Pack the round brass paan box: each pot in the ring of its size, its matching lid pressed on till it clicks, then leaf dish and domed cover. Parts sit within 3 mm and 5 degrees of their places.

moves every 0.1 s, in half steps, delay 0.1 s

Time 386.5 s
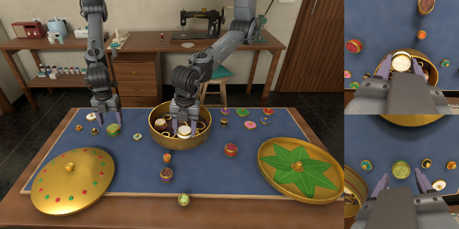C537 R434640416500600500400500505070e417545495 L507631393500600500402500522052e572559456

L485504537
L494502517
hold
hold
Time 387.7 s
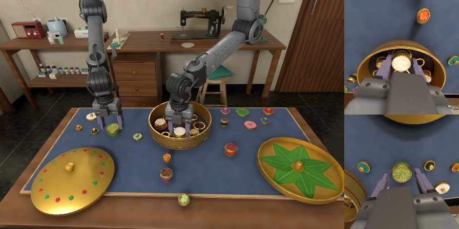C537 R434646416500600500400500505070e417547493 L504644400500600500402500522052e571560454

R500512500 L500514500
R501508498 L500514500
R501506498 L500514500
R500504500
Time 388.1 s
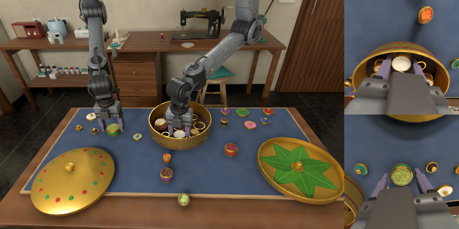C537 R434648416500600500400500505070e417547492 L504647400500600500402500522052e570560454

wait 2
R500500500500500500460 L500500500500500500510
R500500500500500500460 L500500500500500500508
R500500500500500500460
hold
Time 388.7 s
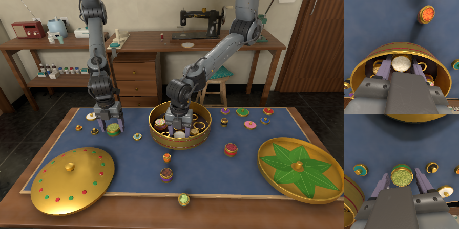C537 R434649416500600500400500505066e417547492 L504648400500600500402500522060e570560454

R500500500500500500460
R500500500500500500490
R502492501500500500490 L500492500
R504478501500500500490 L500476500
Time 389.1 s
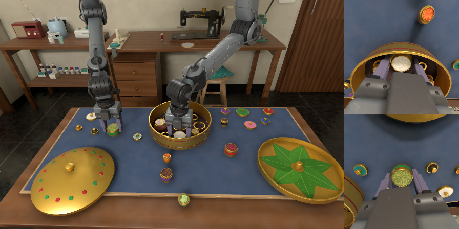C537 R434648416500600500400500505056e417547492 L504647400500600500402500522060e570560454

R516462502 L501456498
R535448502 L502440494
R554446502 L502436477
R573452503 L500444451503496499500
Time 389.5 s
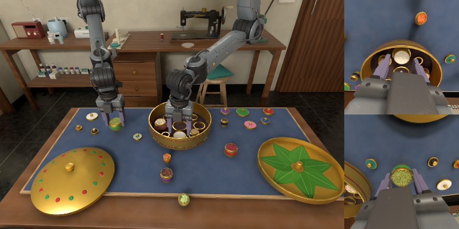C537 R442638417500600500400500505056e412545493 L505635398500600500402500522060e572559455

R586462503 L499462425504494499486
R592470505 L499480408504494499500
R597478507 L501494403504492499500
R599484508 L502504399505492498500
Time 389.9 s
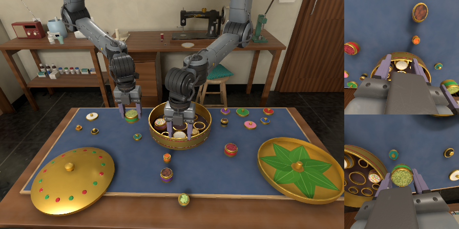C537 R461631418499600499400499505056e399551475 L504630379500600503401499516046e558563449

R599488508 L502512399504494499500
R599492509 L502518399503492499500
R600496510 L501522403503492499500
R601498508 L502524403504492499500
